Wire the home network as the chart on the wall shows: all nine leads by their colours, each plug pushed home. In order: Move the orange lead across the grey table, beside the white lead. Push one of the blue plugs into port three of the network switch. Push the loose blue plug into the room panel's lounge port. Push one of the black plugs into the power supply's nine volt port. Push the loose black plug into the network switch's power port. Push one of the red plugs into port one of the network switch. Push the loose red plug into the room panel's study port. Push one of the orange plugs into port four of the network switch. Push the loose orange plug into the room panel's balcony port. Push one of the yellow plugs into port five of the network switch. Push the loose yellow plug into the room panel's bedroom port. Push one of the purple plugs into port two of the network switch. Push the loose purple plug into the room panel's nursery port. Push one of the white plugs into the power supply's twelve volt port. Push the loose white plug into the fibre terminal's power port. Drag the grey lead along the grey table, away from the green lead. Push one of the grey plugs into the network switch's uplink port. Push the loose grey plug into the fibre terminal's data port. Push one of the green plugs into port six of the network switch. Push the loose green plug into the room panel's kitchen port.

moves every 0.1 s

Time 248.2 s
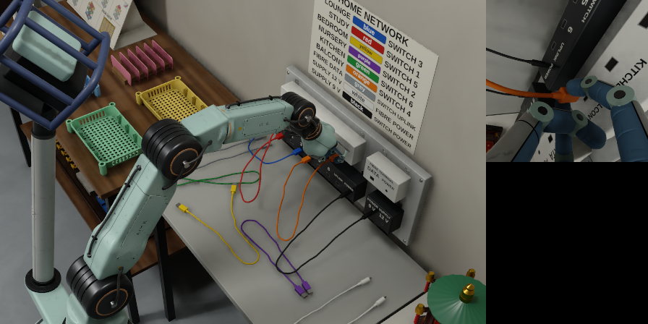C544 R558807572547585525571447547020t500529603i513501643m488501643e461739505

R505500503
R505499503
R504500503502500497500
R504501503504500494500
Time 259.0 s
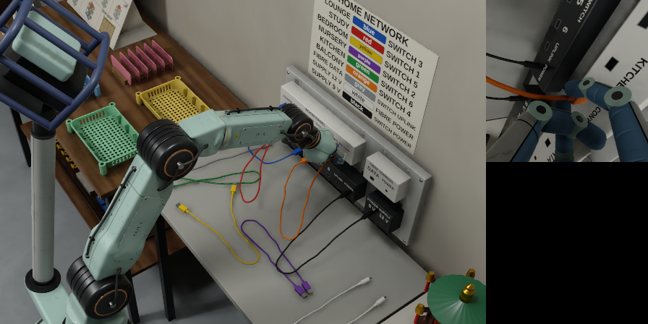C544 R559808571550579535565439546020t500528602i513501643m488501643e459737502

Ri510508498m489509499
Ri507507501m492507502
Ri501504503m497505503
Ri498502504m501502503
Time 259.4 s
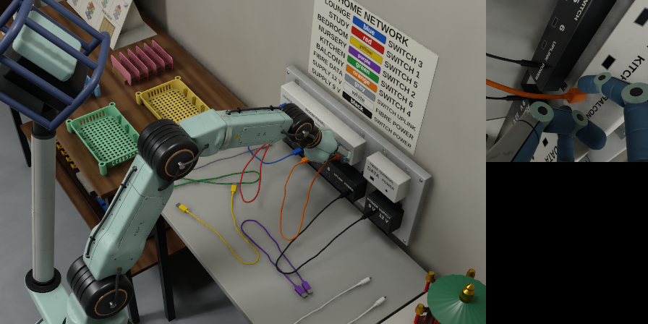C544 R559808572550579535564438545036t500528602i523510644m478510645e459737502

Rm504500501
Ri497500501
Rm502500500
hold
hold
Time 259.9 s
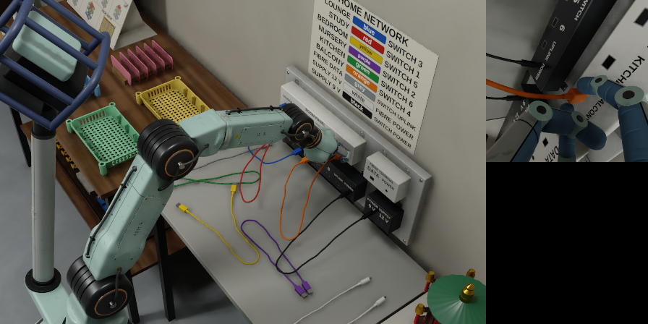C544 R559808572550579535564438545032t500528602i519510647m481511646e459737502

R495492497
R488483495500499500500
R476478495500498500500
R464480497500496501500
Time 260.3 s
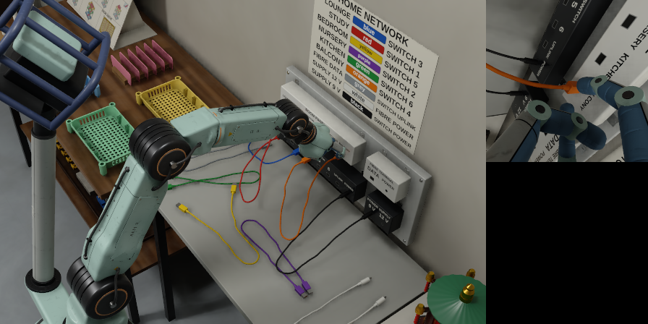C544 R554802570550579536564438546032t500529602i519510647m481511646e454734499

R455486501499490501500
R448492507498484502500
R445500511498481502500
R447509514498479502500
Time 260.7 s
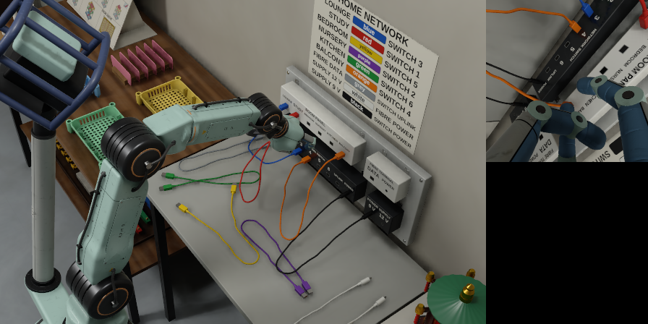C544 R532798573541580544554440559032t500528602i519510647m481511646e442727492

R452521516498478503500
R457532516498479503500
R462539515498482502500
R465544515498483501500
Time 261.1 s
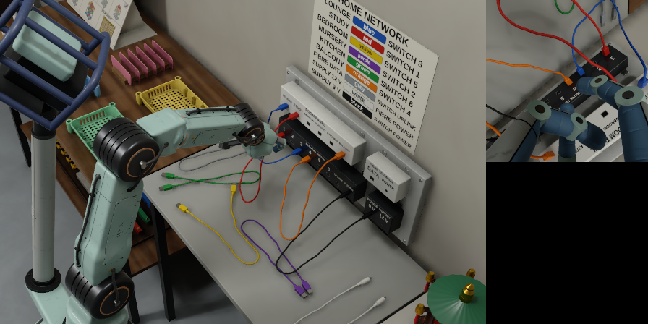C544 R512811580524582551535443575032t500529602i519510647m481511646e441727491

R467546515498484501500
R468547514498484501500
R469547514498485501500
R472545513499488501500
